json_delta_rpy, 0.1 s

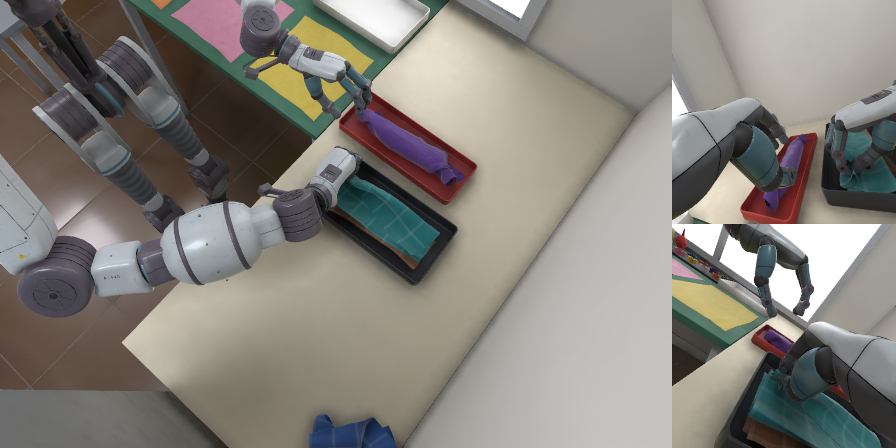R 488 226 46, -3 36 -93, -6 93 36, 0, tips 22 53 151, 30 71 154, 6 67 153. L 418 328 135, 59 0 -80, -73 -41 -54, 44, tips 22 -26 153, 30 -90 155, 6 -91 154. Base. Camera 784 -166 1047, -21 27 -94, 78 63 0

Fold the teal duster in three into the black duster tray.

{"right": {"position": {"x": -0.2, "y": -2.1, "z": 0.1}, "rotation": {"roll": -1.5, "pitch": -0.1, "yaw": -0.2}}}
